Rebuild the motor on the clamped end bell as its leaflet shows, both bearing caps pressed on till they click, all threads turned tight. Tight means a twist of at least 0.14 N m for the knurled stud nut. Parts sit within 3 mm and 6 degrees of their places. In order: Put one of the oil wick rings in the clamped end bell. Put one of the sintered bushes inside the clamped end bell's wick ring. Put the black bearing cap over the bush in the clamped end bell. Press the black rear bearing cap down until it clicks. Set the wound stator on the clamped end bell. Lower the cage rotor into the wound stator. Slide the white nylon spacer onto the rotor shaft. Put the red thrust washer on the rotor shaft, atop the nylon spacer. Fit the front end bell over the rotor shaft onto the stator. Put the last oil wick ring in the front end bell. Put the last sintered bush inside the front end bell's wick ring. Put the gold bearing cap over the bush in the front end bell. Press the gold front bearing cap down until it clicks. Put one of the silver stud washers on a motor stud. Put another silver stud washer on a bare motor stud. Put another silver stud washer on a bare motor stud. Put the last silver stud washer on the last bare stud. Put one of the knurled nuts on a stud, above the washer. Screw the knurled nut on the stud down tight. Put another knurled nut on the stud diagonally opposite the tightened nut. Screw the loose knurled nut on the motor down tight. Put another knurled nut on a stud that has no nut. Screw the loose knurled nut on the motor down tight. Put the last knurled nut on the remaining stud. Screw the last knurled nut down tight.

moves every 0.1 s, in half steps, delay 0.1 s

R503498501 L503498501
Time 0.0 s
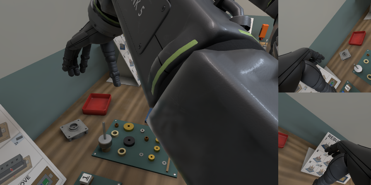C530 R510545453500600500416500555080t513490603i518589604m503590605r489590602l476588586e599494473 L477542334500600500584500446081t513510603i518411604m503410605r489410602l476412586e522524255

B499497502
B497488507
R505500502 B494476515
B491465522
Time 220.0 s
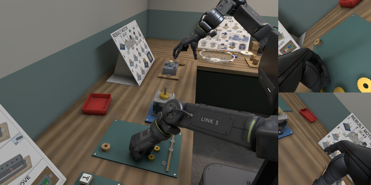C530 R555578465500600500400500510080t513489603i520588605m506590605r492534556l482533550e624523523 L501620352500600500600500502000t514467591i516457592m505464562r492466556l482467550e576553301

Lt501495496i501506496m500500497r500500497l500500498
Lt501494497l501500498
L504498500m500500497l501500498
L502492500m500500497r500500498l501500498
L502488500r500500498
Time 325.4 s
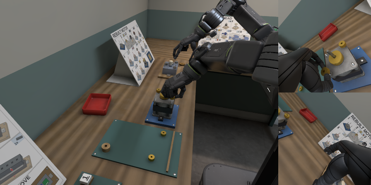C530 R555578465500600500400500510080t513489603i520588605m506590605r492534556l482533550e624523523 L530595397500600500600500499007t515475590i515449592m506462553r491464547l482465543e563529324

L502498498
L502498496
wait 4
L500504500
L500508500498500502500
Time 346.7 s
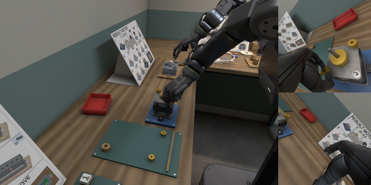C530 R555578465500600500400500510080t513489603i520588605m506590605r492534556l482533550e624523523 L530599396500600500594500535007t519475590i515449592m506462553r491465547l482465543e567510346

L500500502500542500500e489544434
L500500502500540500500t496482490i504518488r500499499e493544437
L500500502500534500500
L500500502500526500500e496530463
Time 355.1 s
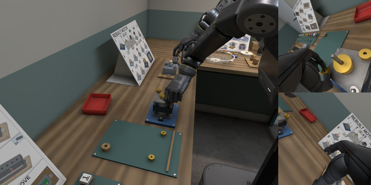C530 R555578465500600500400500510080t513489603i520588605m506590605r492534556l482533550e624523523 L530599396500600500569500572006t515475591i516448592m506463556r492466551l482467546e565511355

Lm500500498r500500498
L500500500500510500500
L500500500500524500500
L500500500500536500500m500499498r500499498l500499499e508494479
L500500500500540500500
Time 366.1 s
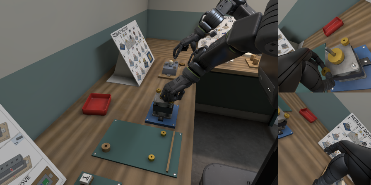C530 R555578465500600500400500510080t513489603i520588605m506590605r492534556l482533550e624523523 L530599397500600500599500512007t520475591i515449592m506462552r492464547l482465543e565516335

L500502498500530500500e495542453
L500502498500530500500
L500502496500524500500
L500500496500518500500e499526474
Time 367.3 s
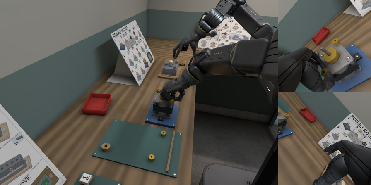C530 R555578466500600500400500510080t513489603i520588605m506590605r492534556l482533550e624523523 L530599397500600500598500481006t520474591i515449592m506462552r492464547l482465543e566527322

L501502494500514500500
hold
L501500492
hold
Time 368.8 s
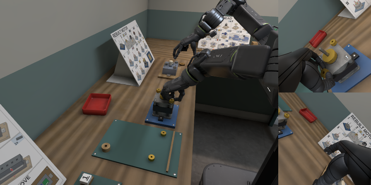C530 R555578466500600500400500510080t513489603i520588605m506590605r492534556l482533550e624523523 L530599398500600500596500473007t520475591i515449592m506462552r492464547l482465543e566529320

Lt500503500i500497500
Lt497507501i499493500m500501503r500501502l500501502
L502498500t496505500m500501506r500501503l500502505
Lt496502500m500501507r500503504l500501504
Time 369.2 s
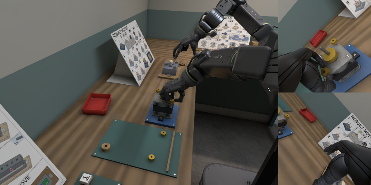C530 R555578465500600500400500510080t513489603i520588605m506590605r492534556l482533550e624523523 L530599397500600500596500473014t518480591i515444592m506463554r492465548l482466544e566529320

Lt497499499m500501506r500501505l500500502
Lm500500504l501500501
Ll501500501
Lt499499500r500500502
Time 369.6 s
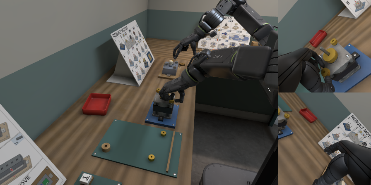C530 R555578465500600500400500510080t513489603i520588605m506590605r492534556l482533550e624523523 L530599397500600500596500473016t515481590i514441592m506464561r492466553l482467547e566529320

Lm499500501l500500501
Lr500500502l500500501
Lm500500501l500500501
L504498498500498500500l500500501
L507500493500488500500l500500501e496508500
L509500487500476500500
L512502483500464500500
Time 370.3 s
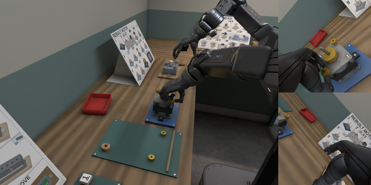C530 R555578465500600500400500510080t513489603i520588605m506590605r492534556l482533550e624523523 L530599397500600500597500476015t514480591i514441592m505464563r492466556l482467549e565530320

L514500481500460500500
L516500480500458500500
L520502480500458500500t500498500i500503500
L526502487500458500500t501495500i501505500e493478531
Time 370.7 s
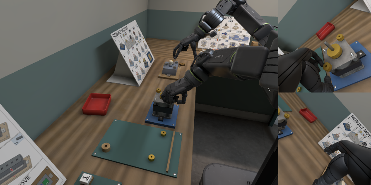C530 R555578465500600500400500510080t513489603i520588605m506590605r492534556l482533550e624523523 L532599394500600500600500496015t514480591i514441592m506464563r492466556l482467549e565530321

L529502495500458500500i501505500e493460549
L532502503500456500500i500505500e491450563
L533502510498458500500i500505500e492450574
L516502520498470500500t500499500i501505500e494454574
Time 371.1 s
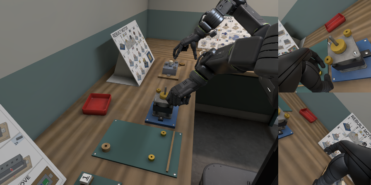C530 R555578465500600500400500510080t513489603i520588605m506590605r492534556l482533550e624523523 L536600393500600501597500523007t515475591i515447592m506464563r492466556l482467549e563523330

L495500528t500498500i501505500e497460568
L474498519t500497500i501505500e499474544
L463498504500498500500i500505500
L454498495t500497500i501506500
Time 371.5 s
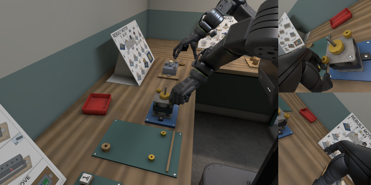C530 R555578465500600500400500510080t513489603i520588605m506590605r492534556l482533550e624523523 L536600395500600500594500533003t515473591i515452592m506464563r492466556l482467549e563518338

L446498494t499496500i500502500
L440498497t500496500
L441498502t500495500
L481498490t502493499
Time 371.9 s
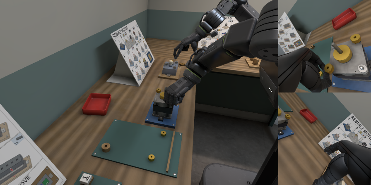C530 R555578465500600500400500510080t513489603i520588605m506590605r492534556l482533550e624523523 L528600394500600500594500533000t510473592i516458591m506464563r492466556l482467549e563520337

L527498477e515496475
L570496485t506496498i500501500e516486486
L588498507t503492495i501507496m500500499r500500499e512472517
L563498527t503486491i503513491m500500497r500500497l500500498e505466547
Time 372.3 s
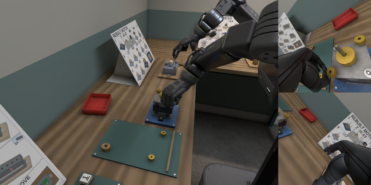C530 R554578466500600500400500510080t513489603i520588605m506590605r492534556l482533550e624523523 L530600392500600500595500533000t513467591i516457592m506464563r492466556l482467549e564519334

L522500535t504481487i504516486l501500498e498474554
L486500523t504483489i502514488m500500497e496488534
L465500506t503488493i502510492m500500497r500500498l501499498
L452500497t503494496i502505496r500500498l500500498
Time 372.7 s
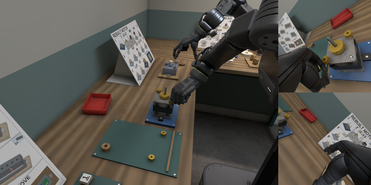C530 R555578465500600500400500510080t513489603i520588605m506590605r492534556l482533550e624523523 L536600395500600500594500533000t512466590i516459591m506464559r492466553l483467548e565514340

L442502496t502499499i500499499m500500497r500500498l500500498
L440500497i501499499r500500498l500500498
L441496502t502499499m500500498
L483498490t503496498i501504498r500499499
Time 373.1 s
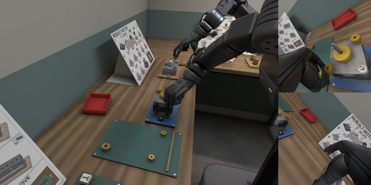C530 R555578465500600500400500510080t513489603i520588605m506590605r492534556l482533550e624523523 L528600394500600500594500533000t511467590i517458591m506463556r492466550l482466545e564517339

L531498477t507487493i502509494m500500501l500500501e513494475
L570498485t508480488i503514489m500499500r500499499l500499500e515486488
L586498505t506482488i503514488m500499499l500499499
L562498525m500500498r500499498
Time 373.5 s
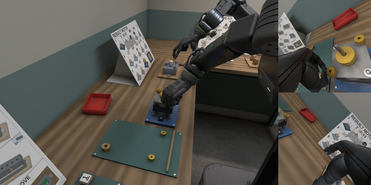C530 R554578466500600500400500510080t513489603i520588605m506590605r492534556l482533550e624523523 L530600392500600500595500533000t511466589i516459591m506463556r492465550l482466545e565516336

L522500535t506486491i503512490m500500498
L486500523t505500501i500497502l500500499
L467500507t504502502i500495503m500499498r499499498l500500498
L452500497t504503503i500494504m500499499r499499499l500500499
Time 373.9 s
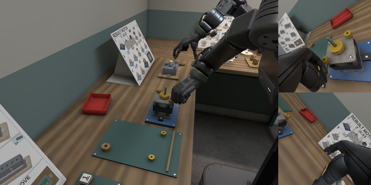C530 R555578465500600500400500510080t513489603i520588605m506590605r492534556l482533550e624523523 L537600395500600499594500533000t510461586i518465586m506463554r492464548l482465544e565515340

L438502497t504503502i500491504m500500501r500500501l500500501
L428504500m500501504r500501504l500501503
L429506502t504500501i501488507l501501504
L477510485t503504502i501488508m500501504r500501503
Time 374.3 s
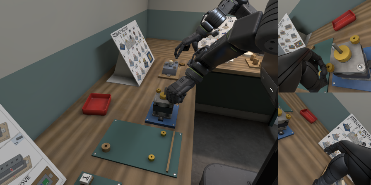C530 R556578465500600500400500510080t513489603i520588605m506590605r492534556l482533550e624523523 L530599394499600501594501533000t509464588i517467584m506463554r492464549l482465544e564516338

L525508471500500500500t504510503i500483507m500500505r500501504l501501503
L543504472t503513501i499482502m499500505r500501504l500501503
Lt502513502i498485501m499500504r500501503l500501503
Lt502508501i498491500r500500502
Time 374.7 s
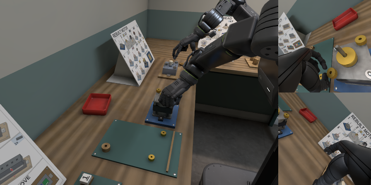C530 R554578466500600500400500510080t513489603i520588605m506590605r492534556l482533550e624523523 L529600391500600500595500533005t511473591i518449592m506463560r492466553l482467548e565518335

Lt502503500m500500501r500500501
Li498500500
hold
L504498498500494500500t501499500
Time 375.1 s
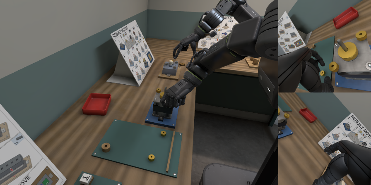C530 R555578465500600500400500510080t513489603i520588605m506590605r492534556l482533550e624523523 L530600390500600500594500533016t513481591i516440592m505464562r492466555l482468550e565517334

L506496501500480500500
L510496503500468500500
L513496505500460500500e496478556
L517496510500456500500e501466566
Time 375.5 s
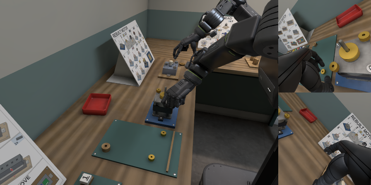C530 R555578465500600500400500510080t513489603i520588605m506590605r492534556l482533550e624523523 L531600390500600500591500541015t514480591i514441592m505463562r492466555l482468550e565517336

L518494516500454500500e506460579
L512494519500456500500e507464581
L500494522500462500500e508472579
L490496521500472500500e507480567
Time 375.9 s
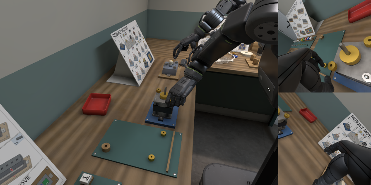C530 R555578465500600500400500510080t513489603i520588605m506590605r492534556l482533550e624523523 L533599392500600500578500563015t514480591i514441592m505463562r492466555l482468550e565511347

L486498517500482500500
L489498513
L491498509
L493498505
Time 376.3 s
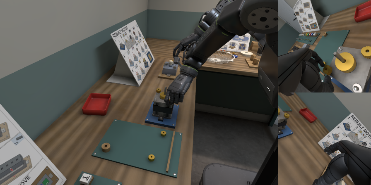C530 R555578466500600500400500510080t513489603i520588605m506590605r492534556l482533550e624523523 L531599396500600500569500572015t514480591i514441592m505463562r492466555l482468550e566509356

hold
hold
hold
Lt500499500i500503500
Lt500496500i500505500
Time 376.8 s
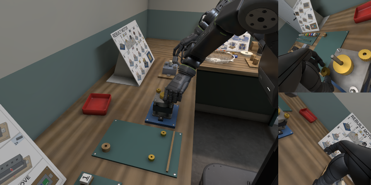C530 R555578465500600500400500510080t513489603i520588605m506590605r492534556l482533550e624523523 L530599397500600500569500572015t514480591i514441592m505463562r492466555l482468550e566509357

Li500505500
Lt500496500i500506500
Li501506500
Lt500503500i501506500
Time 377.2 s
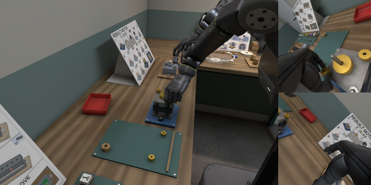C530 R555578465500600500400500510080t513489603i520588605m506590605r492534556l482533550e624523523 L530599397500600500569500572009t514476591i515447592m505464562r492466555l482468550e566509357

Lt500500498i500503498
Lt501491495i502509494m500500498r500500498l500499499
Lt502483492i503515489m500500497l501500498
Lt502482492i504517489r500500497
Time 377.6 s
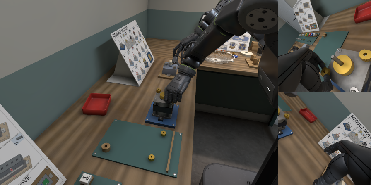C530 R555578465500600500400500510080t513489603i520588605m506590605r492534556l482533550e624523523 L530599396500600500569500572007t514476590i516449591m505463561r492466554l482467549e566509356

Lt502482491i503518488m500500497l501500498
Lt502482491m500500497r500500498l500500498
Li504519488r500500498l500500498
Lm500500497r500500498l500500498
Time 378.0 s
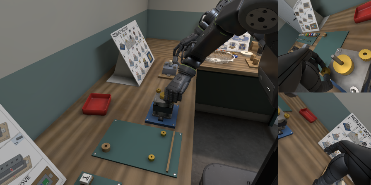C530 R555578465500600500400500510080t513489603i520588605m506590605r492534556l482533550e624523523 L530599396500600500569500572006t514475590i516449592m505463557r492466552l483467547e566509357

hold
Li504519487m500500498r500500498l500499498
Lm500500498r500500498
L502500498500506500500
L502500498500518500500
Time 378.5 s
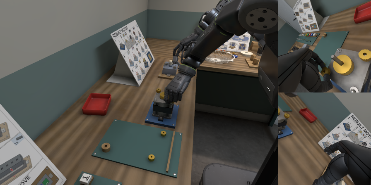C530 R555578465500600500400500510080t513489603i520588605m506590605r492534556l482533550e624523523 L530599396500600500569500572006t514475590i515449592m505463555r492466549l482466544e566509357

L502500498500530500500m500499499r500499499l500499499
L502500500500538500500
L500500500500542500500
L500500500500542500500
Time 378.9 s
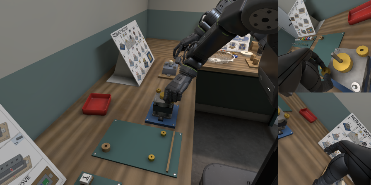C530 R555578465500600500400500510080t513489603i520588605m506590605r492534556l482533550e624523523 L530599396500600500580500560007t516475590i515449592m505462553r492465548l482465543e566509352

L500500500500542500500r499499499
L500500500500542500500e499514456
L500500502500544500500e494526445
L500500502500544500500e489536438
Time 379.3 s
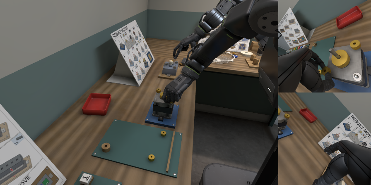C530 R555578465500600500400500510080t513489603i520588605m506590605r492534556l482533550e624523523 L530599396500600500591500542007t518475590i515449592m505462553r491465547l482465543e567509348

L500500502500540500500e490536443
L500500502500530500500t496482490
L502500502500522502500e493524467
L502500500500518502500
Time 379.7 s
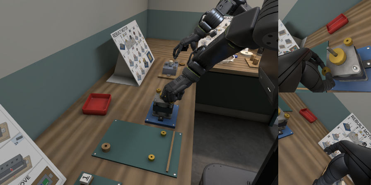C530 R555578465500600500400500510080t513489603i520588605m506590605r492534556l482533550e624523523 L530599396500600500598500521007t519475591i515449592m505462553r491465547l482465543e566514339

L502500500500516500500e495522475
L502500500500514500500
L502500500500518500500e497524472
L502500500500528500500e496534459
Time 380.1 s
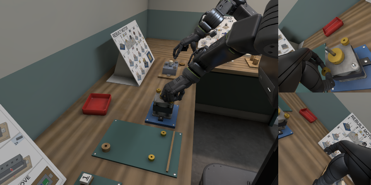C530 R555578465500600500400500510080t513489603i520588605m506590605r492534556l482533550e624523523 L530599397500600500599500511007t519475591i515449592m505462553r491465547l482465543e565518334

L502500500500532500500e497540453
L500500498500528500500t494482489i504519486
L500500498500522500500
L502500498500518500500e501522476
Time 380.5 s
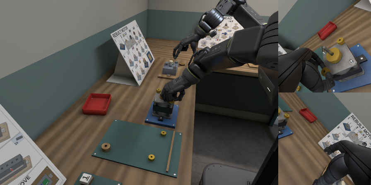C530 R555578465500600500400500510080t513489603i520588605m506590605r492534556l482533550e624523523 L530599397500600500600500497006t520475591i515449592m505462553r491465547l482465543e565522328

L502500498500516500500
L502500498500514500500e498524478
L502500498500514500500
L502500496502514500500
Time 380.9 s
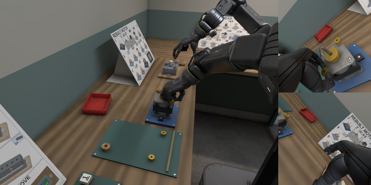C530 R555578466500600500400500510080t513489603i520588605m506590605r492534556l482533550e624523523 L530599397500600500599500488006t520475591i515449592m505462553r491465547l482465543e565525325

L500500496502516500500e502520480
L500500496500516500500
L500500496500516500500e502520482
L500500496500514500500t492483489i504520486
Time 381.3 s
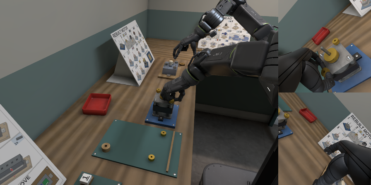C530 R555578466500600500400500510080t513489603i520588605m506590605r492534556l482533550e624523523 L530599397500600500598500480006t520474591i515449592m505462553r491465547l482465543e565528322

L500500496500512500500
hold
hold
hold
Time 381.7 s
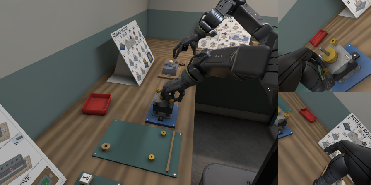C530 R555578466500600500400500510080t513489603i520588605m506590605r492534556l482533550e624523523 L530599397500600499596500473006t520474591i515449592m505462553r491465547l482465543e566529320

hold
L502500498
hold
hold
hold
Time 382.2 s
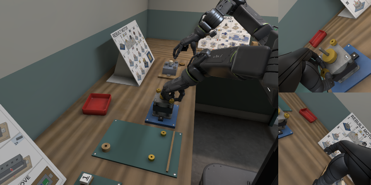C530 R555578466500600500400500510080t513489603i520588605m506590605r492534556l482533550e624523523 L530599398500600500596500473006t518475591i515450592m505462553r491465547l482465543e566529320

hold
Lt497487494i503515490
Lt498495498i501506497
Lt500501500i500499500
Lt500502500
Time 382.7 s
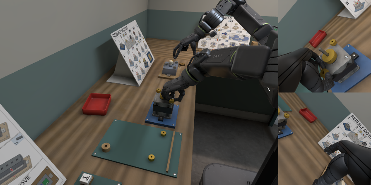C530 R555578466500600500400500510080t513489603i520588605m506590605r492534556l482533550e624523523 L530599398500600500596500473006t518475591i515450592m505462553r491465547l482465543e565529320

Lt500503500i500498500
L500498496i500497500
Lt498505500i499493500m500500501r500500501l500500501
Lt497505500i499492499m500501505r500502503l500501503
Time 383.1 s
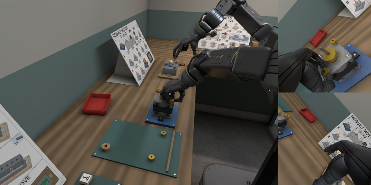C530 R555578465500600500400500510080t513489603i520588605m506590605r492534556l482533550e624523523 L530599397500600500596500473010t519478591i515447592m505462553r491465547l482465543e566530320

Lt497503500i499495499m500500505r500501505
Lt497500500m500500505r500501503l501501504
Lm500500505r500500502l501501503
Li500501500r500500502l501501503
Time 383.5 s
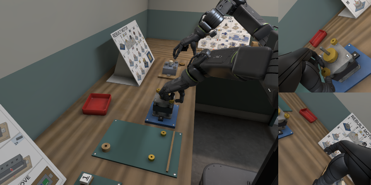C530 R555578465500600500400500510080t513489603i520588605m506590605r492534556l482533550e624523523 L530599397500600500596500473016t515481591i514441591m505463559r491466552l482467547e566530320

hold
Lm500500501r500500502
Lm500500501r500500502l500500501
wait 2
L499494492500502500500
